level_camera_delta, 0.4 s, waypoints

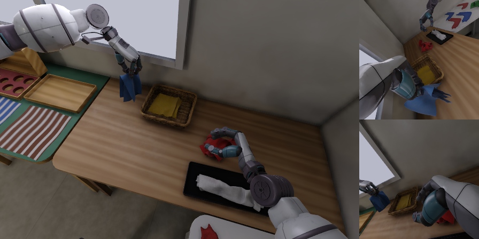R 164 577 317, -75 52 42, 49 0 87, 37, tips 21 29 153, 30 87 154, 6 86 154. L -192 568 659, -1 100 0, -96 -1 27, 0, tips 20 -44 154, 30 -62 155, 6 -61 154. Base. Camera 777, 6 81 58, 100 -7 0

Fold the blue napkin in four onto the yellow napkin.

R500500500500500500501t500500500i500500500m500500500 L504518506500494500500t503481494i499510496m500504498 B500500500
